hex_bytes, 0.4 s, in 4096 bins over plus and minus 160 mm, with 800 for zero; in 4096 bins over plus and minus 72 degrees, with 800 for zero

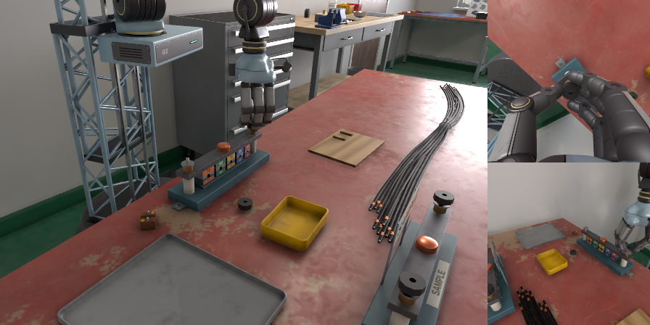R 32 358 928, 1 100 -4, 25 -4 -97, 25, tips 0 -21 175, 30 8 174, 0 27 179, -30 8 173. Camera 477, 1 47 88, 100 -3 0

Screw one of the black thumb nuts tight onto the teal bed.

7E97F77FF7FD7C0D26EFA8007EB816800800800800800800800800800
